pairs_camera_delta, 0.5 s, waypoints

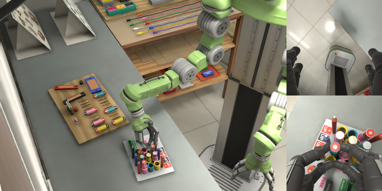R 32 223 1673, 35 90 28, -76 44 -48, 13, tips 18 -13 146, 18 17 146, -18 4 143, -18 -6 143. L 431 328 1459, 1 72 70, -93 -24 26, 126, tips 18 74 147, 18 -74 147, -18 -74 147, -18 74 147. Base. Camera 1415, -1 -72 -70

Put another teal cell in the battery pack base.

R: position x=+0 y=+4 z=+3 rotation rx=-0.1 ry=-0.1 rz=+0.1 grip=-13 thumb thumb_x=+0 thumb_y=+10 thumb_z=-4 index index_x=+0 index_y=-17 index_z=-8 middle middle_x=+0 middle_y=-10 middle_z=-5 ring ring_x=+0 ring_y=+11 ring_z=-5 | L: position x=+0 y=+0 z=+0 | base forward=+0 left=+0 turn_left=+0.0
